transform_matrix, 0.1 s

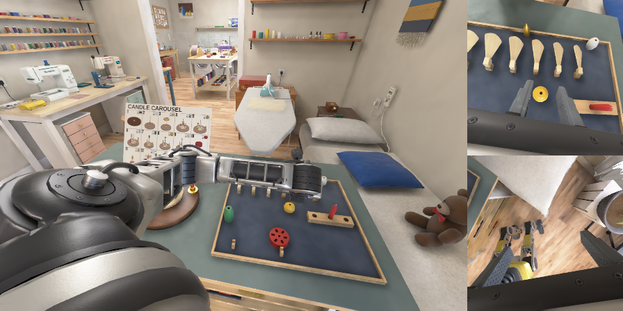R 300 -320 454, 0 0 -100, 0 -100 0, 110. L 522 270 113, 54 35 -77, 55 -84 0, 38. Base. Head 50 34. Camera 97 68 539, 53 63 -56, 77 -64 0
right matrix: 1.000 0.000 0.000 0.300 0.000 -1.000 -0.001 -0.320 0.000 0.001 -1.000 0.454; gripper: 0.110
left matrix: 0.641 0.549 0.536 0.522 0.422 -0.836 0.351 0.270 0.640 0.001 -0.768 0.113; gripper: 0.038
base: 0.000 0.000 0.000
head: 0.871 0.593

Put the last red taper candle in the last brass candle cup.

right matrix: 1.000 0.000 0.000 0.300 0.000 -1.000 0.000 -0.320 0.000 0.000 -1.000 0.454
left matrix: 0.620 0.549 0.560 0.554 0.410 -0.836 0.366 0.227 0.669 0.003 -0.743 0.115
